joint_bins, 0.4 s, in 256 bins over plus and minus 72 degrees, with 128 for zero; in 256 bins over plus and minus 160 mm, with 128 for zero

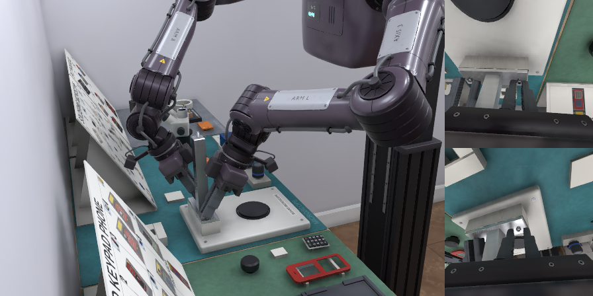R joints 86 -6 -133 54 -56 49 -9, 449 10 73, -48 13 -87, -28 -96 1, 16. L joints 50 42 -86 110 -47 -58 126, 453 95 73, 50 -4 -87, 8 100 0, 9. Torso joints 822. Base. Camera 686 957 595, -28 -88 -39, -95 32 -4

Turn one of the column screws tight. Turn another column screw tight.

128 128 128 128 128 128 128 0 128 128 128 128 128 128 128 0 128 128 128 128
